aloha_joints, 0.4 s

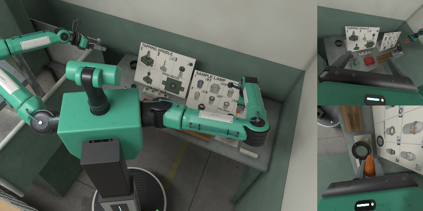R joints 73 118 -90 103 -86 74 -79, 246 -729 1089, -1 0 -100, 90 -44 -1, 25. L joints 126 45 -117 113 135 -28 173, 562 43 1346, 23 -78 -58, -85 -45 27, 110. Torso joints 793. Base. Camera -562 -188 2283, 59 -5 -81, -9 -100 -1
[2.200, 0.777, -2.039, 1.978, 2.351, -0.494, 3.012, 1.00, 1.276, 2.056, -1.572, 1.800, -1.503, 1.293, -1.375, 0.23, 0.793, 0.000, 0.000, 0.000]

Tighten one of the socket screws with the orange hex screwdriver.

[2.199, 0.777, -2.039, 1.978, 2.351, -0.493, 3.012, 1.00, 1.302, 2.059, -1.585, 1.804, -1.512, 1.305, -2.253, 0.00, 0.793, 0.000, 0.000, 0.000]
